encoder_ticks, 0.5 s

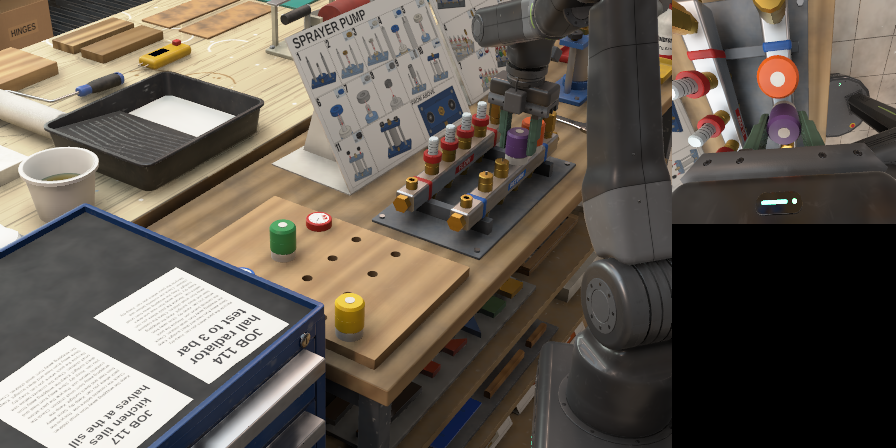R joints 61 32 82 0 66 -128, 243 -466 102, 0 -1 -100, -92 38 0, 41. Torso joints 408. Base. Camera 230 1045 846, 19 -83 -53, -97 -22 0
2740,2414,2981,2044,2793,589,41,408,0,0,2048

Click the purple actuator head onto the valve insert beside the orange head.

2741,2414,2980,2046,2796,588,33,407,0,0,2048
